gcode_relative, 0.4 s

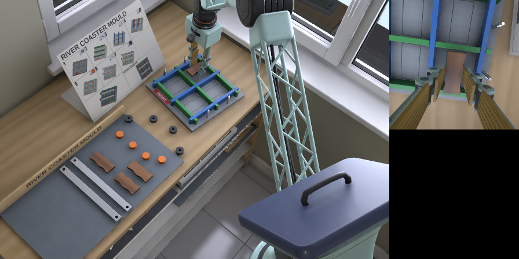R 782 -486 880, 0 1 -100, 99 -14 0, 39. Camera 72 567 2289, 30 -47 -83, -76 -65 9

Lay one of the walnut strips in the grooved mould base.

G91 G1 X0.2 Y-0.6 Z-2.3 A0.0 B0.0 C0.0 S0.7
